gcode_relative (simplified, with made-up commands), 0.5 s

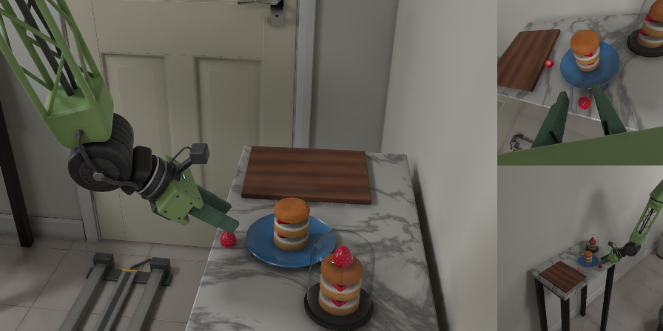R 823 2 51, 71 -30 -64, -39 -92 0, 41. Base. Camera 361 -632 604, 54 68 -50, 78 -62 -1

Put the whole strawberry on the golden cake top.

G91 G1 X0.9 Y-0.5 Z-8.9 A0.0 B0.0 C-0.3 S40.8
